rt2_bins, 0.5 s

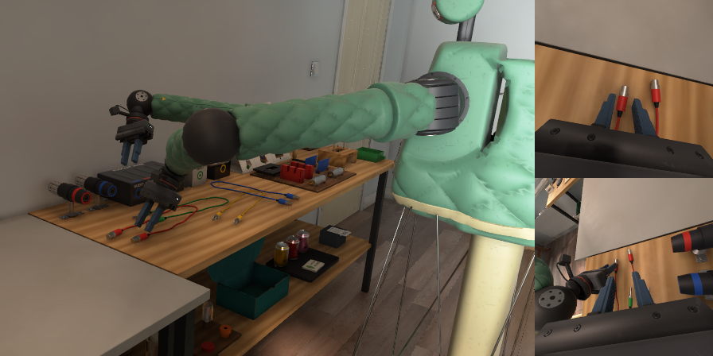R 903 364 195, -34 61 -72, 93 9 -36, 30. L 766 452 45, 13 57 -81, 99 -11 8, 30. Camera -133 1513 607, 43 -86 -28, -88 -46 9

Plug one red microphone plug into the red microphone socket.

0 128 128 128 128 128 128 186 129 128 110 128 128 128 186
